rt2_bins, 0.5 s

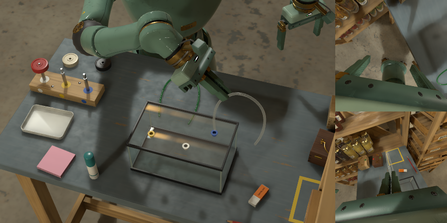R 744 -191 278, 59 49 -64, 64 -77 0, 5. L 547 163 124, 0 0 -100, 0 -100 0, 110. Camera 1459 -608 1245, -59 23 -78, 42 90 -6

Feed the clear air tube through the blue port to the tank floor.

0 130 126 126 128 128 128 255 128 128 128 128 128 128 0
